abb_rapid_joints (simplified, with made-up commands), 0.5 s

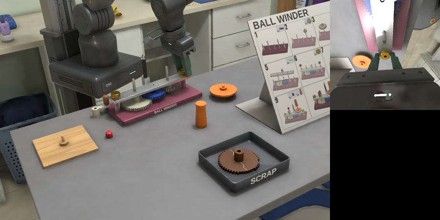R joints 3 34 95 16 50 -88, 507 -37 79, 5 21 -98, -97 26 0, 33. Torso joints 487. Camera 1176 -895 543, -58 65 -48, 77 63 -7
MoveAbsJ [2.8,33.5,94.6,16.0,50.4,-87.8], v10, fine, tool0;
g_MoveTo 33.1;
Set_torso [486.9];

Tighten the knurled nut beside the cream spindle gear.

MoveAbsJ [0.7,37.6,88.4,8.9,63.9,-144.4], v60, fine, tool0;
